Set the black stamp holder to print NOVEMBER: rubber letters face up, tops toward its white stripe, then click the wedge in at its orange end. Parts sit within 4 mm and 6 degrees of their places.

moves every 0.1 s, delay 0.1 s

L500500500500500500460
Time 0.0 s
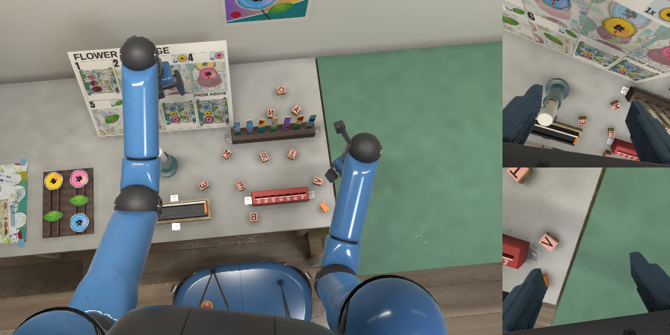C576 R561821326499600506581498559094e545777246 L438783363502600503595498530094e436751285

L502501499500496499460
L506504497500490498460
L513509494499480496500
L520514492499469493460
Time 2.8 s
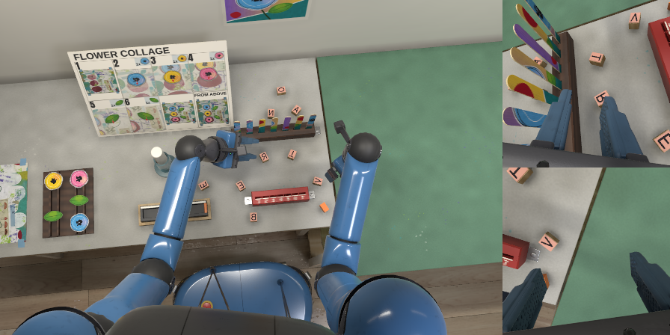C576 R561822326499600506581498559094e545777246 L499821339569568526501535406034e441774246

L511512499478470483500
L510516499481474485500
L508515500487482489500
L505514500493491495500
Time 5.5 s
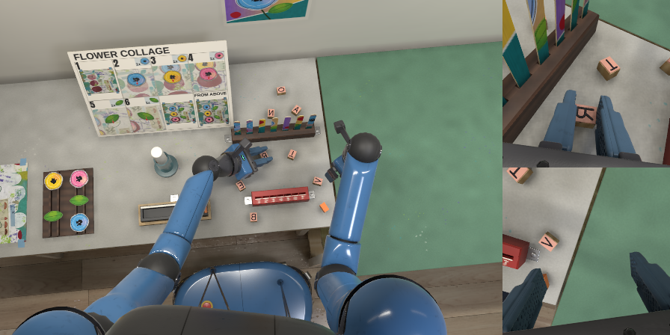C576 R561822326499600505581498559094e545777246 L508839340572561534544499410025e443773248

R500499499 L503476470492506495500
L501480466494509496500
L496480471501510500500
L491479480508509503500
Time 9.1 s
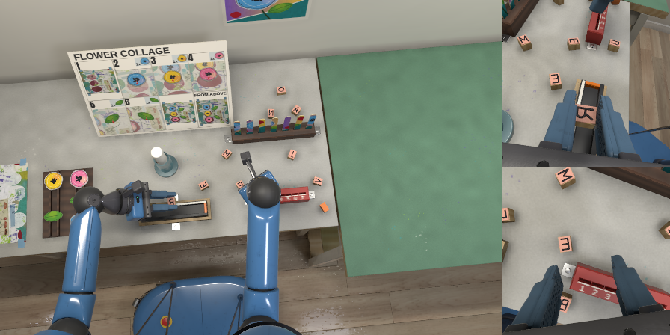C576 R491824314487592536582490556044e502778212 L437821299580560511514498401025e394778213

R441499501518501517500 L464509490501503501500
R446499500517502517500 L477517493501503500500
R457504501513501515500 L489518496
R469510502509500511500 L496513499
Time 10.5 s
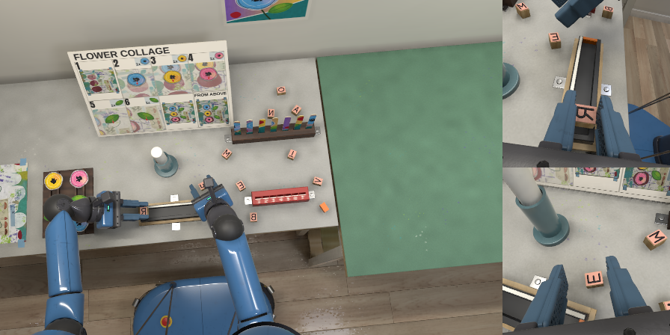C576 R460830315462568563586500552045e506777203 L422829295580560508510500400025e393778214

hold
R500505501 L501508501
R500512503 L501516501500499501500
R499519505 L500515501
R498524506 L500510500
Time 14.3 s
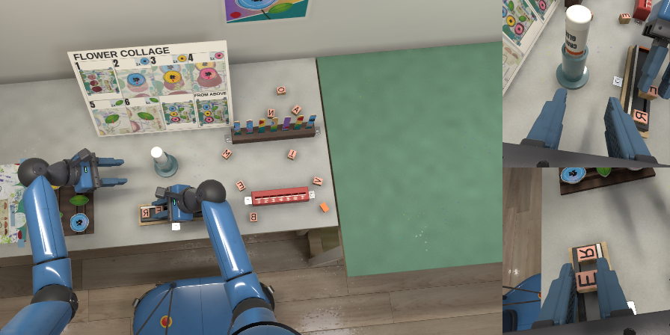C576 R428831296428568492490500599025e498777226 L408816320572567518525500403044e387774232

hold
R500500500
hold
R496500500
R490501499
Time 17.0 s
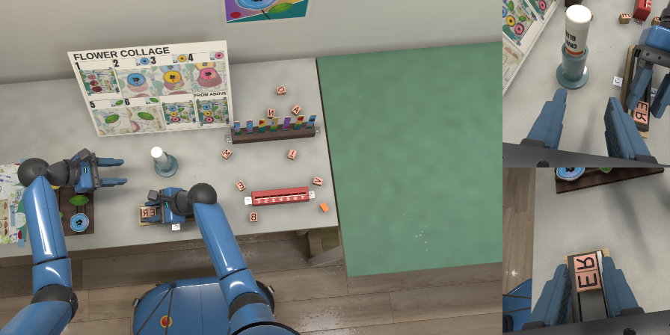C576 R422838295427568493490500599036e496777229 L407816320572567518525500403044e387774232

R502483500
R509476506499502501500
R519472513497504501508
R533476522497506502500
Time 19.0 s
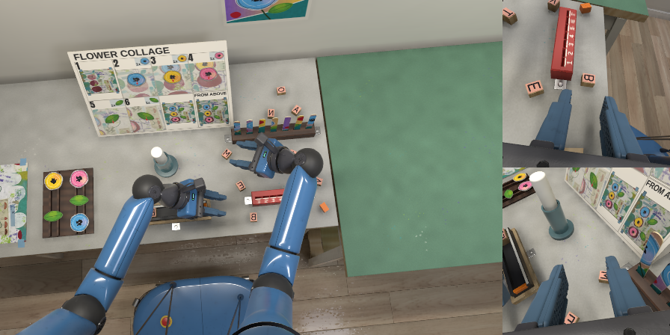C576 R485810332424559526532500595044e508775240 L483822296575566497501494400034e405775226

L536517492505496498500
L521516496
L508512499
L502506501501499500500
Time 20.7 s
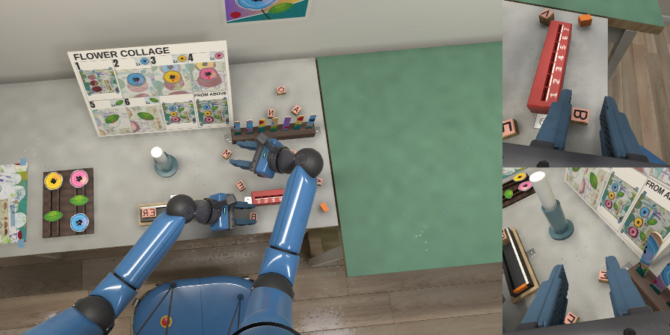C576 R485810332424559526532500595044e508775240 L498832293576565505506500400034e409774227

L506523501
L506521500
L504517500
L502511500
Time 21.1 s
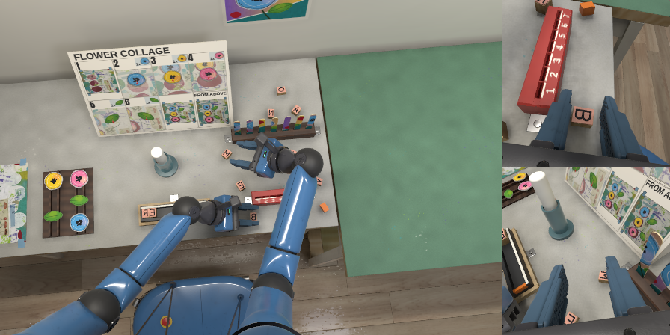C576 R485810333424559526532500595044e508775240 L500841294576565504506500400034e413772231

L501504500500500500480
L500502499
hold
L500500500
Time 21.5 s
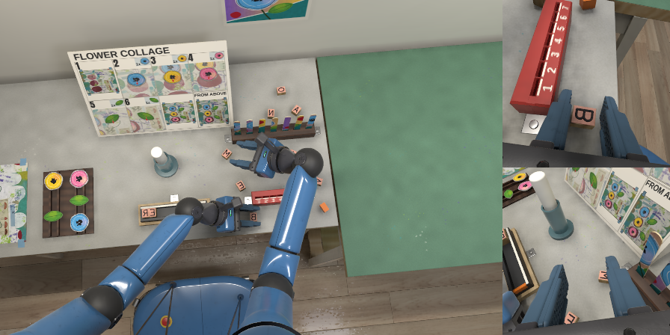C576 R485810332424559526532500595044e508775240 L501843294576565504506500400034e413772232

hold
hold
hold
hold
L500493500
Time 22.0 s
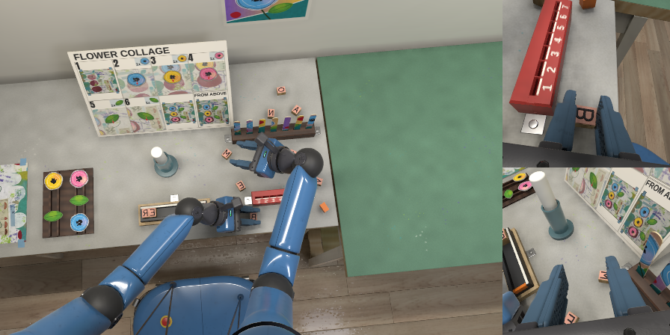C576 R485810333424559526532500595044e508775240 L501843294576565504506500400025e413772232

L499487499499499499500
L493482495496498498500
L486479491492497496500
L474484493489496494500
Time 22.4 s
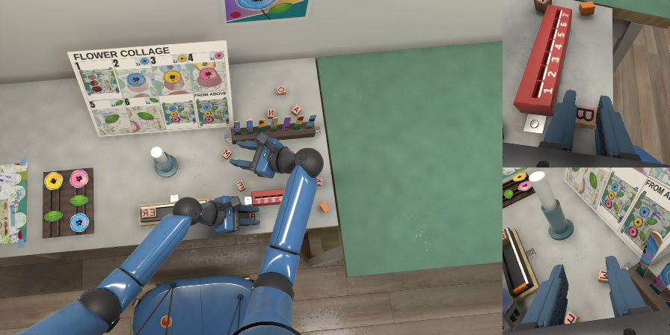C576 R485810333423559526532500595044e508775240 L499837292577563504508495400025e409774227

L462490499490496494500
L455490513498497497500
L453487526506499501500
L451486525508502504500
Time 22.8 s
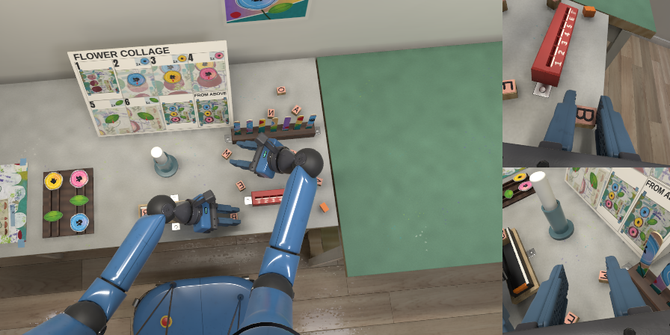C576 R485810332423559526532500595044e508775240 L481831295581559503513487402025e401776223

L448487518507503505500
L444490505504503504500
L441492494502503503500
L442493491502501502500
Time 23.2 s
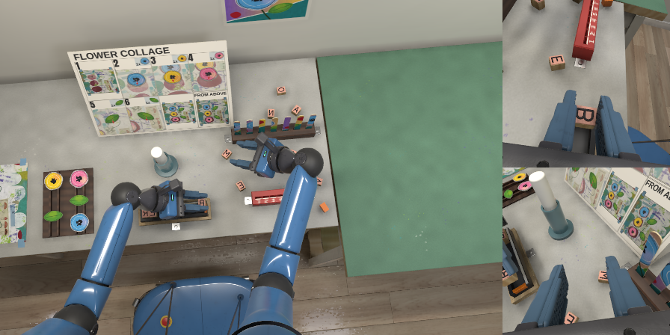C576 R485810333423559526532500595044e508775240 L457826300578563505510496401025e396777218

L447495493502499501500
L458505494502499501500
L471514495
L485516497
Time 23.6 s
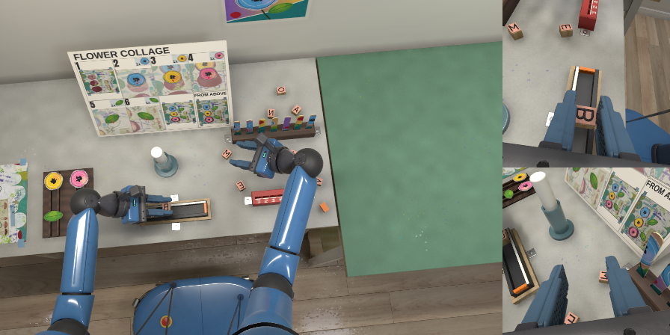C576 R485810332424559526532500595044e508775240 L436826297577564508511499401025e394778213

L495515499
L499509500
L500502500
hold
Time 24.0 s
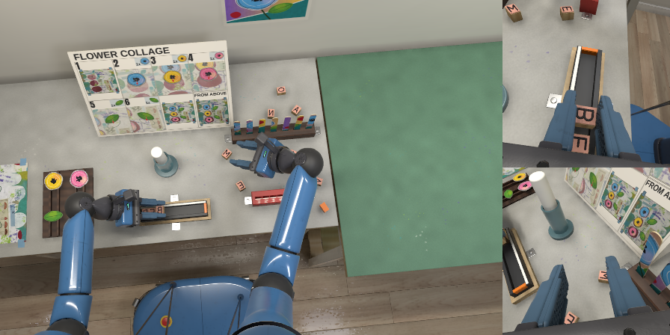C576 R485810333424559526532500595044e508775240 L434831296577564508510499401025e394778213

hold
L499504500
L499509500501499500500
L499509501
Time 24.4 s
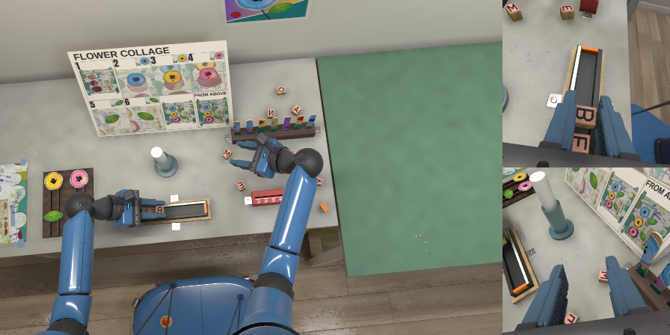C576 R485810332424559526532500595044e508775240 L434833296576564508511500401025e394778213

L500508500
L500507500
L500506500
L499505500
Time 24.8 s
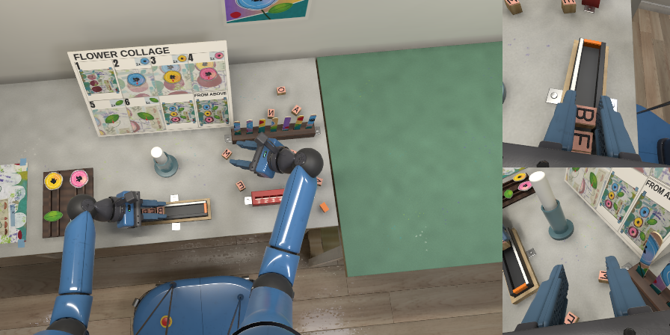C576 R485810332424559526532500595044e508775240 L433836296576564509511500401025e394777214

L499504500
L499503499
L498502499
hold
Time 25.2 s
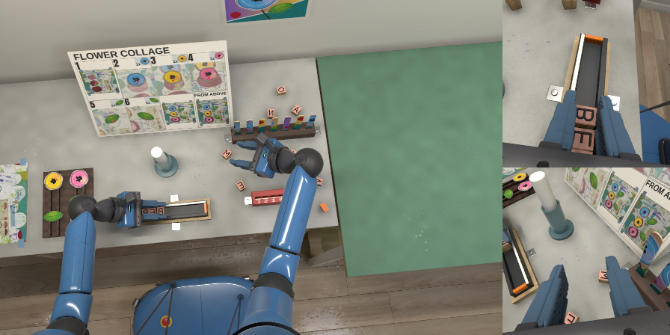C576 R485810332424559526532500595044e508775240 L433838296576564509511500401025e394777215

hold
hold
L500500500500500501511
hold
hold
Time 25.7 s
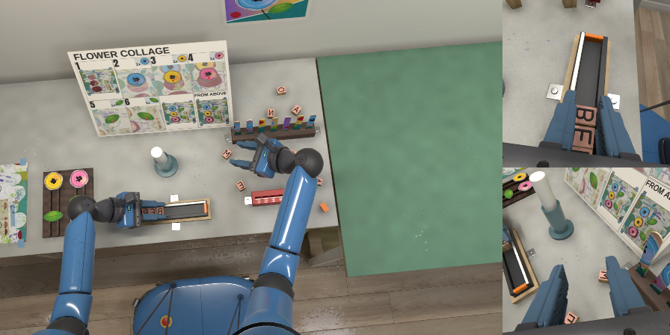C576 R485810332424559526532500595044e508775240 L433838296576564509511500401025e394777214

hold
hold
hold
R498503500499502500490 L500495500
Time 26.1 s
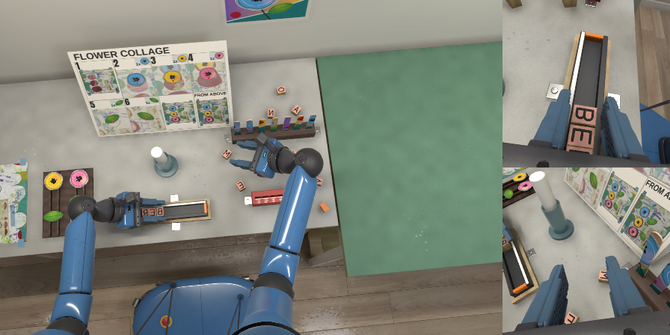C576 R485810332424559526532500595044e508775240 L433838296576565509511500401036e394777214

R493510501497506500500 L500486500
R488519502496511499500 L497477504500497499500
R483528502495516498500 L492471513500491499500
R485530508497517497500 L482471526500483499508
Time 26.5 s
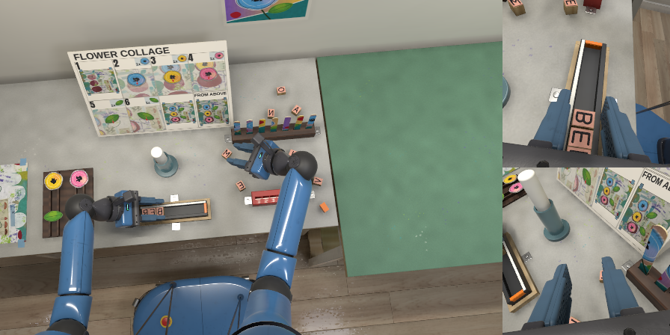C576 R481817333428561532544504590034e505776235 L432831298576564512515500401036e394778212

R493527518501516495500 L470476541500472498500
R499521520503512495500 L465481547501468498500
R500516512 L466485543501471498500
R500511505501502499500 L472489534501477498500
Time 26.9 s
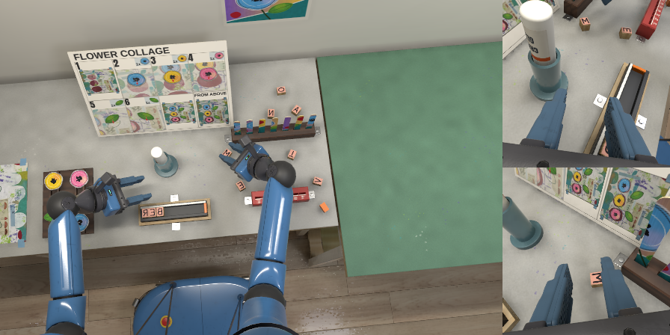C576 R478828340439565546561501579034e504776235 L419820315566562541553500415044e393778212

L481492521502485499500
L489495511502492500500
L496498504501496500500
L499500500
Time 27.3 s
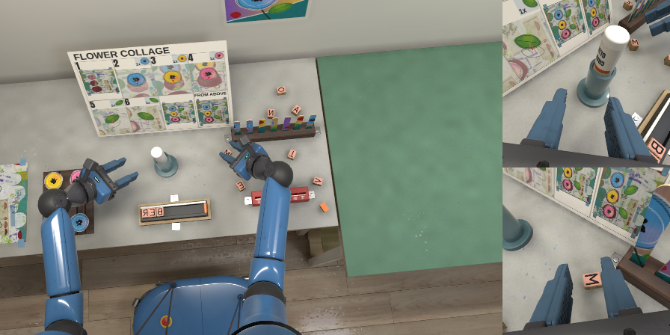C576 R478830341440565547562500579034e504776235 L411817324558560555569500427044e393778213

L500500499500500500500
L500500500
R499503501
R498508502
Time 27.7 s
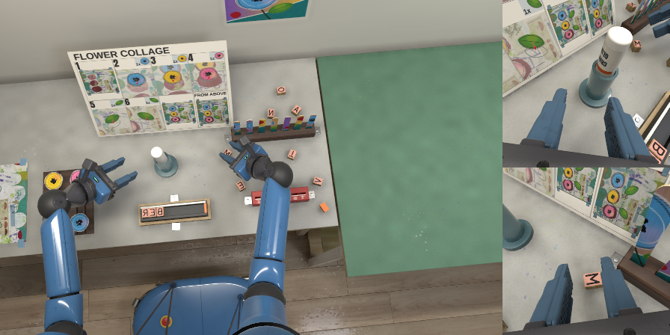C576 R478830341440565547562500579034e504776235 L411818323558560555569500428044e393778213

R497515503
R496521504
R496522504
R496519503
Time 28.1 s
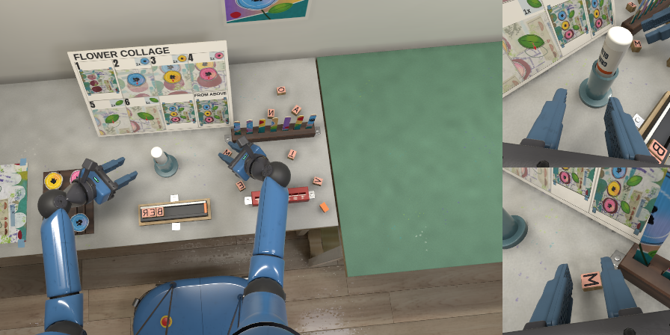C576 R476837342440565547562500579034e504775239 L411818323558560555569500428044e393778213

R497514502
R498508501500499500500
R499503500500499500480
R500501500
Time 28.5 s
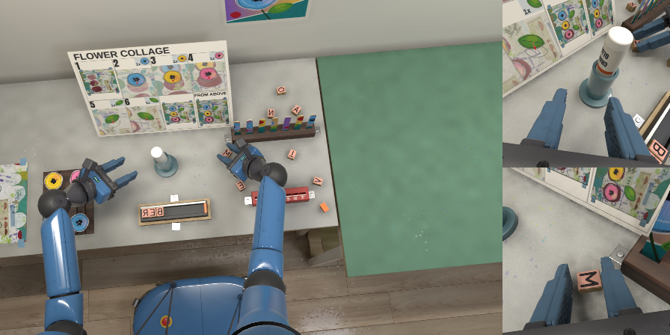C576 R475843343439564547561500579034e504774242 L411818323558560555569500428044e393778213

hold
hold
hold
hold
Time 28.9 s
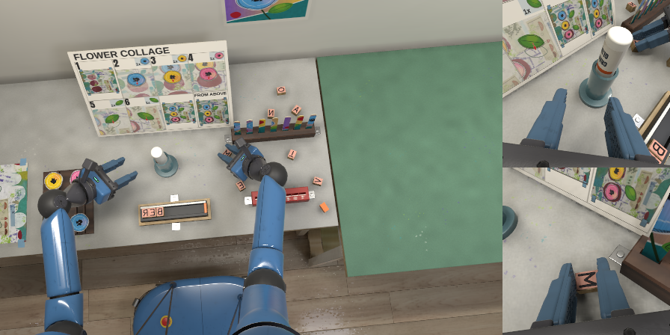C576 R475843343439565546561500579025e504774242 L411818323558560555569500428044e393778213

hold
hold
R500493499
R499486498500500501500
R494482489497499503500
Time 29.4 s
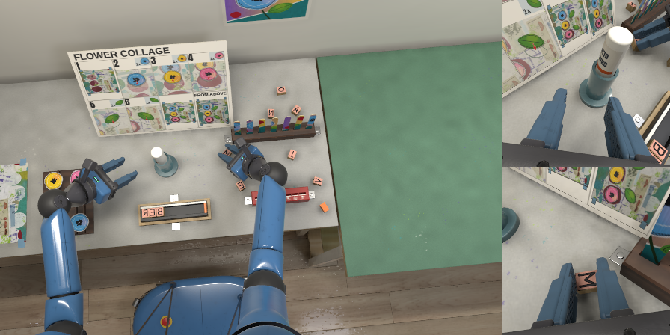C576 R475840343439564546561501579025e504775241 L411818323558560555569500428044e393778213

R488481477494497505500
R480489461491494506500
R472496451490490507500
R465491455495484504500
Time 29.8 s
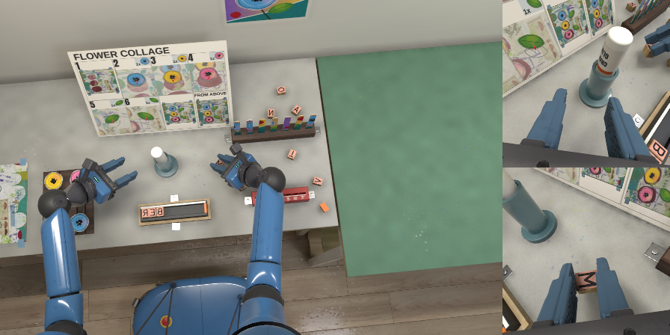C576 R467835327430564533553515583025e502777231 L411818323558560555569500428044e393778213

R461484463501479500500
R457481464504475498500
R454482462506473499500
R455485461507473500500
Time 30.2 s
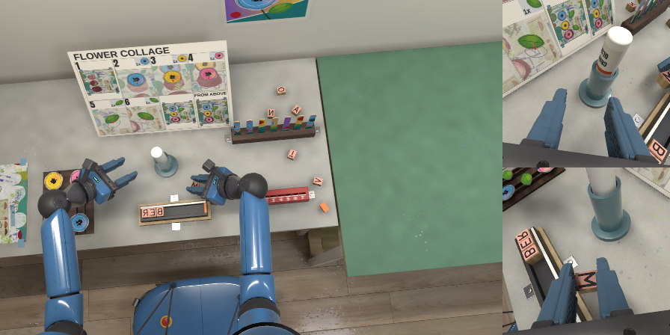C576 R448827310424565510521510597025e501777226 L411818323558560555569500428044e393778213

R459489463507475500500
R469500471506480500500
R479511481505486501500
R489515490502493501500
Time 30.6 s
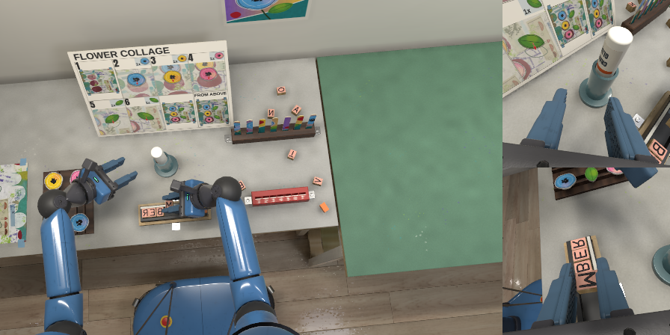C576 R434827297424564493491501600025e499778225 L411818323558560555569500428044e393778213

R497513496
R500508499500499500500
hold
hold
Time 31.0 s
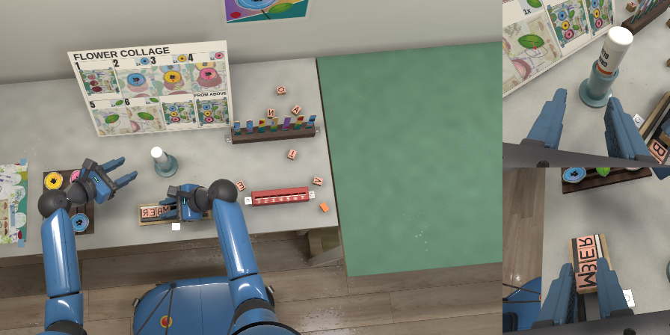C576 R433831296424564491489500599025e499777226 L411818323558560555569500428044e393778213

hold
R500504500
R499509501
R499509501501501500500
R500508500
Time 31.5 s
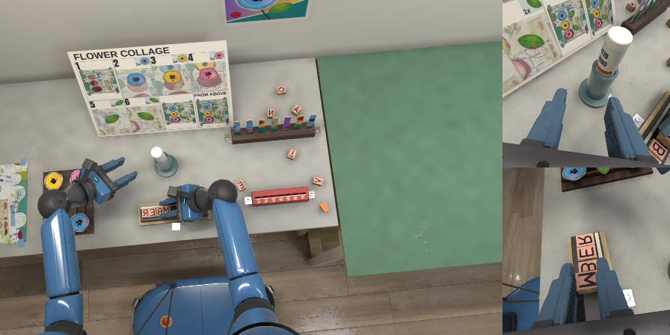C576 R433834296424564491489500599025e499777226 L411818323558560555569500428044e393778213

R500507500500500500500
R500506500
R500505500
R499504500
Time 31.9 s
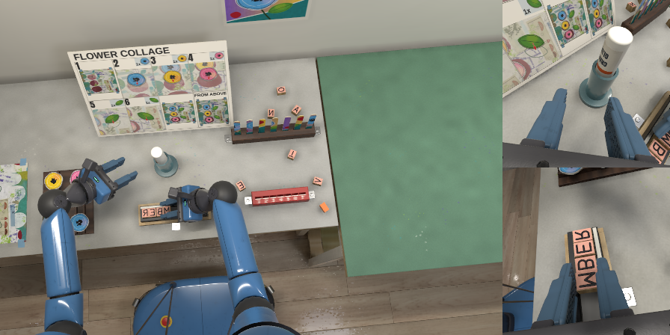C576 R433837296424564492489500599025e499777227 L411818323558560555569500428044e393778213

R498502500
R498501500
hold
hold
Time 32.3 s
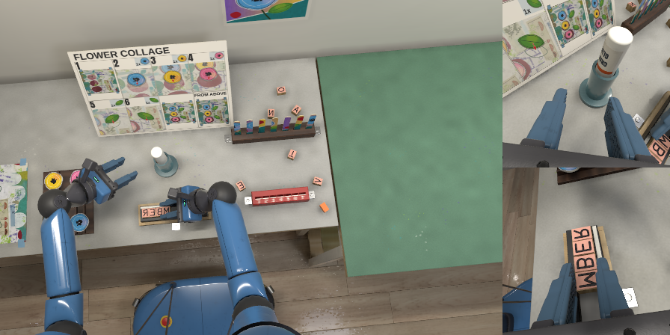C576 R432838297424564492489500599025e498777227 L411818323558560555569500428044e393778213

hold
R500500500500500500511
hold
hold
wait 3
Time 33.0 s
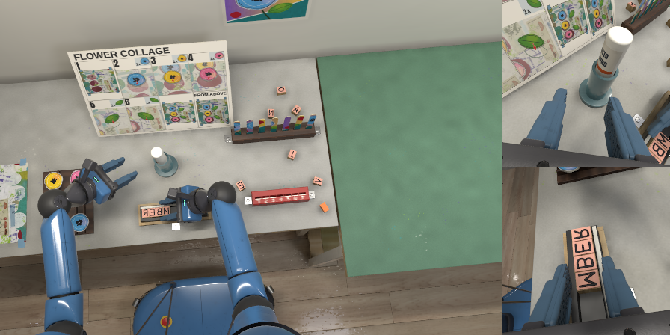C576 R432838297424564492489500599036e498777228 L411818323558560555569500428044e393778213

R500496499
R500488499
R504482504502498499500 L503500499497499498490
R511481512506495496500 L507501496493498496500
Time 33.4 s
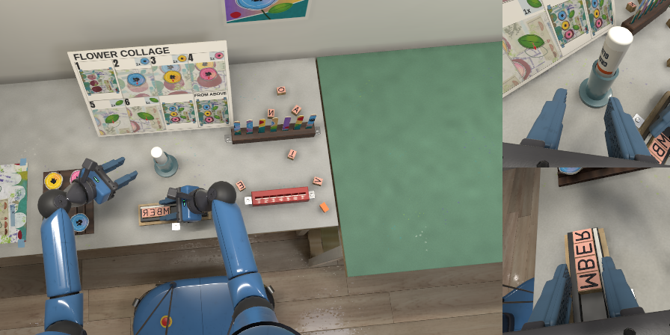C576 R433834297424565492489500599036e499777227 L411818323558560555569499428044e393778213

R521487523511491493508 L514503492486496491500
R533498533515486491500 L522505488476492486500
R543506536516483489500 L530506486468489484500
R550508534514482488500 L536506484464488484500
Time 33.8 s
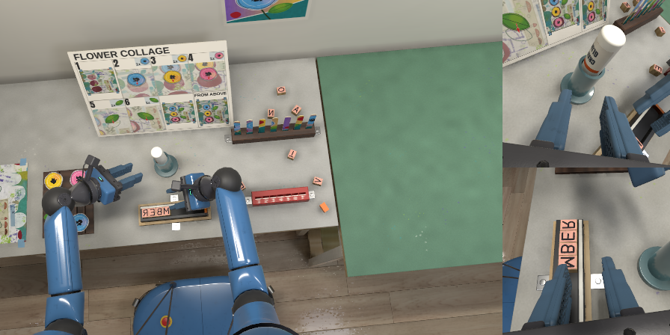C576 R444831308433574493472483594036e498776236 L419819319564564543573468439034e393777216

R554507529512482489500 L544506484467490488500
R556505525510483491500 L552504486475494493500
R558503520508484492500 L556503491490502497500
R559501516507484492500 L558501498508510501500
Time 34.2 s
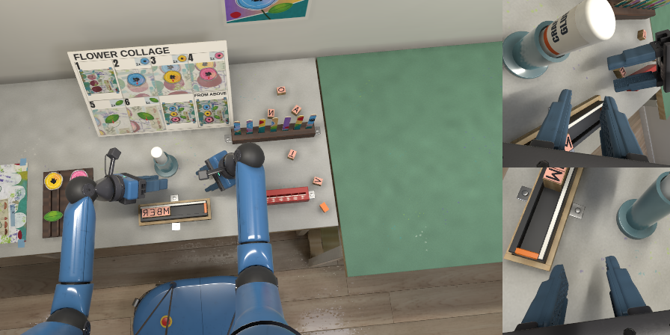C576 R468833321446584491445473579044e502773248 L440822313570568522571437469034e395777221

R560499513506485493500 L559501501520514505500
R561497510504485493500 L558501503526515507500
R561495506502485493500 L557502505529516509500
R561492503500486493500 L556502505531516512500
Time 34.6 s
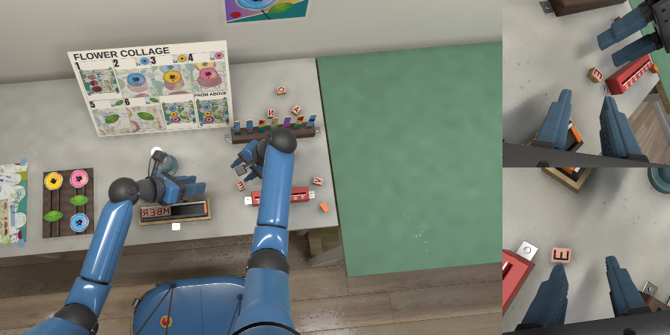C576 R495833326458590487426474562044e508769256 L466823314569567527566457438034e401776223

R561491500498486492500 L548506504529514512500
R561490498497485492500 L538511504524511510500
R561490496496486491500 L524514504516508506500
R561490496496486490500 L511512503508504503500
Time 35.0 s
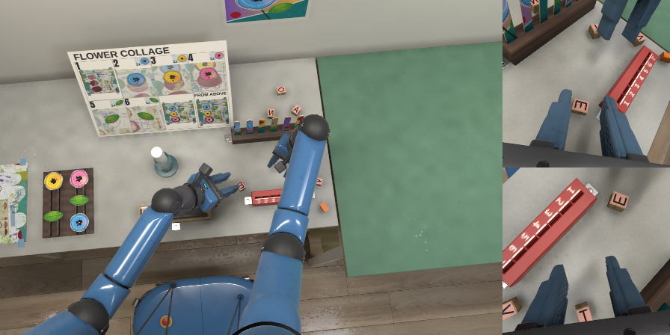C576 R522828326471593477412484545044e517763265 L486827316565565540556495417034e407775226

R555494495496487491500 L503508502503501501500
R544502494496489492500
R529509495497492493500
R514511497498496496500
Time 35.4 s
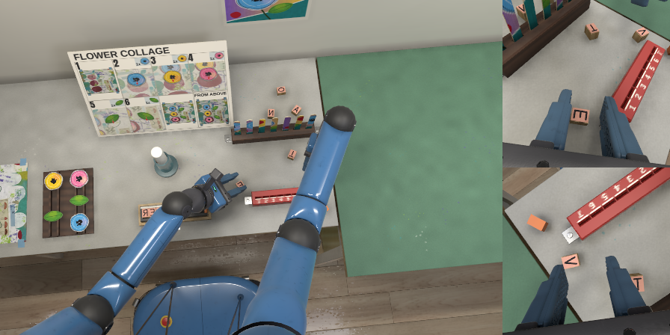C576 R544828325488594469404497529044e522758270 L488830317565564541554500416034e408774227

R504509498
R501504499
hold
hold
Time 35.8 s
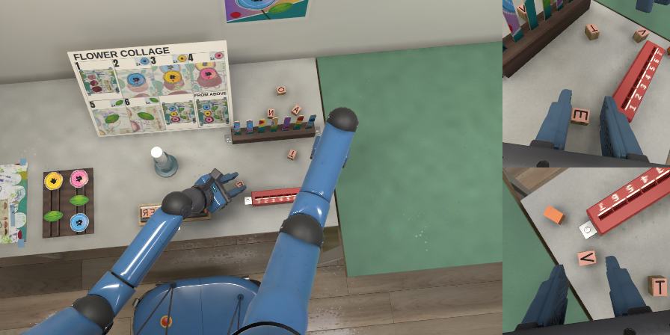C576 R546831324490594467404500527044e523757271 L487830317565564541554500416034e408774227

L501506500
L503512501
L505518503
L506523504
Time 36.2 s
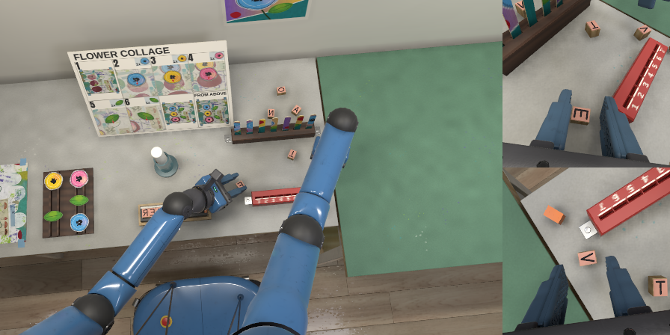C576 R546831324491594467404500527044e523757271 L488833317565564541554500416034e409774229

L505522503
L503516502
L502509501
L501505500500500500480
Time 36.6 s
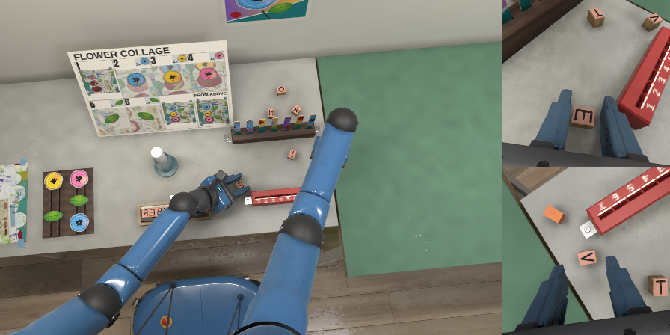C576 R546831324491594467404500527044e523757271 L490842319565564541554500416034e412772233

L500502500
hold
hold
L500500499
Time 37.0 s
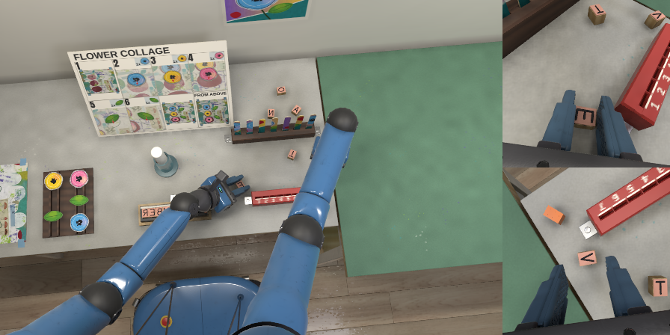C576 R546831324491594467404500527044e523757271 L490843319565564541554500416025e413771234

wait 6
L500500499
hold
hold
hold
L500495500
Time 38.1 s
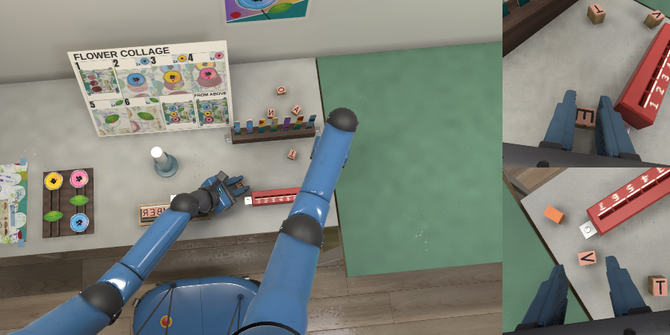C576 R546831324490594467404500527044e523757271 L490843318565564541554500416025e413772233

L499488501
L493480503502500501500
L483476504503501502500
L467480506503501504500
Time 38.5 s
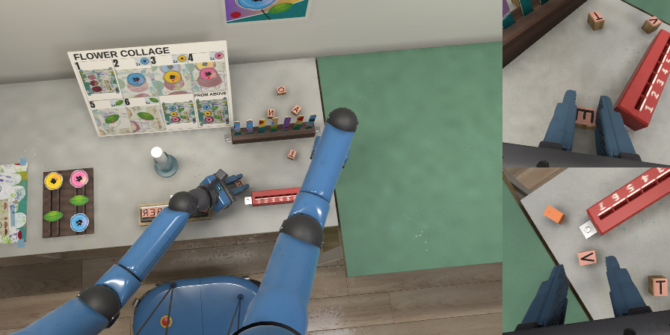C576 R546831324490594467404500527044e523757271 L488837319564564542554502416025e409773230

L455486506503502505500
L454488495500506504500
L459487481495511502500
L459486471493515499500
